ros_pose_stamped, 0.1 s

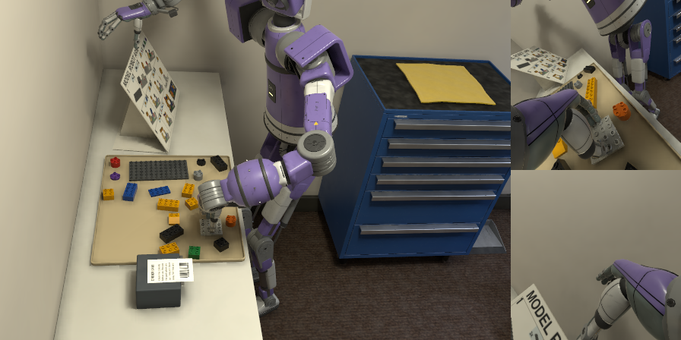R 476 -274 1206, 39 0 -92, 92 0 39, 96, tips 15 -12 123, 21 106 124, 4 106 125, -13 107 122. L 389 308 890, 0 0 -100, 33 94 0, 39, tips 15 -18 125, 23 -71 125, 7 -73 126, -10 -40 59. Base. Camera 905 1318 1990, -42 -66 -62, -88 46 11
right_pose: {position: {x: 0.4757, y: -0.2745, z: 1.2060}, orientation: {x: 0.693, y: 0.692, z: 0.143, w: 0.140}}
right_gripper: {position: 0.0960}
right_thumb: {thumb_x: 0.0149, thumb_y: -0.0121, thumb_z: 0.1231}
right_index: {index_x: 0.0211, index_y: 0.1057, index_z: 0.1242}
right_middle: {middle_x: 0.0039, middle_y: 0.1063, middle_z: 0.1253}
right_ring: {ring_x: -0.0126, ring_y: 0.1067, ring_z: 0.1216}
left_pose: {position: {x: 0.3894, y: 0.3081, z: 0.8897}, orientation: {x: -0.169, y: -0.986, z: 0.001, w: 0.001}}
left_gripper: {position: 0.0390}
left_thumb: {thumb_x: 0.0153, thumb_y: -0.0181, thumb_z: 0.1246}
left_index: {index_x: 0.0231, index_y: -0.0711, index_z: 0.1249}
left_middle: {middle_x: 0.0065, middle_y: -0.0731, middle_z: 0.1257}
left_ring: {ring_x: -0.0097, ring_y: -0.0403, ring_z: 0.0588}
base: {forward: 0.0000, left: 0.0000, turn_left: 0.000}

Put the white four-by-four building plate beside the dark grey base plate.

right_pose: {position: {x: 0.4754, y: -0.2747, z: 1.2065}, orientation: {x: 0.693, y: 0.692, z: 0.143, w: 0.140}}
right_thumb: {thumb_x: 0.0149, thumb_y: -0.0120, thumb_z: 0.1231}
left_pose: {position: {x: 0.3899, y: 0.3072, z: 0.9017}, orientation: {x: -0.169, y: -0.986, z: 0.001, w: 0.001}}
left_gripper: {position: 0.0352}
left_thumb: {thumb_x: 0.0153, thumb_y: -0.0201, thumb_z: 0.1236}
left_index: {index_x: 0.0229, index_y: -0.0715, index_z: 0.1245}
left_middle: {middle_x: 0.0065, middle_y: -0.0711, middle_z: 0.1247}
left_ring: {ring_x: -0.0097, ring_y: -0.0423, ring_z: 0.0588}
base: {forward: -0.0001, left: 0.0002, turn_left: 0.000}
